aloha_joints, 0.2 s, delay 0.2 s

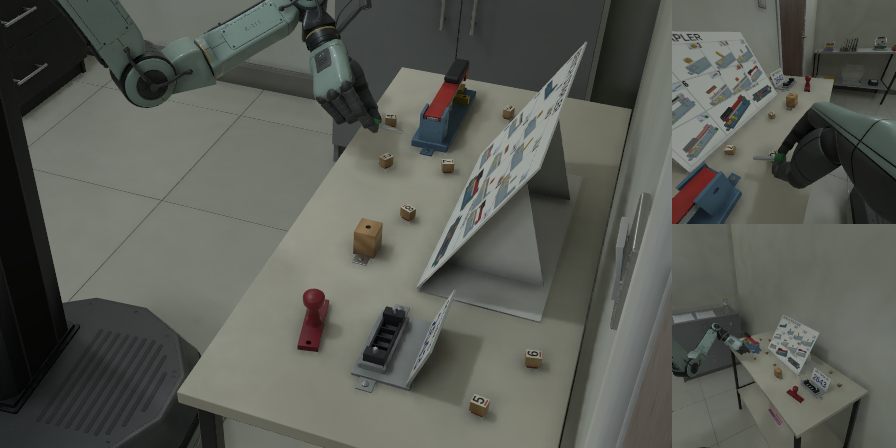R joints -44 19 90 -55 -105 128, 600 226 73, 61 0 -79, 3 -100 3, 4, tips 20 39 148, 21 71 150, 8 54 75, -13 52 67. Torso joints 619. Base. Camera 900 -1191 911, -20 78 -60, 96 26 2
[-0.770, 0.330, 1.579, -0.953, -1.830, 2.230, 0.04, 0.020, 0.039, 0.148, 0.021, 0.071, 0.150, 0.008, 0.054, 0.075, -0.013, 0.052, 0.067, 0.619, 0.000, 0.000, 0.000]

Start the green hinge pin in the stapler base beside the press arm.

[-0.888, 0.493, 1.208, -1.020, -1.847, 2.673, 0.00, 0.020, 0.047, 0.147, 0.022, 0.064, 0.148, 0.008, 0.054, 0.075, -0.013, 0.051, 0.068, 0.619, 0.000, 0.000, 0.000]
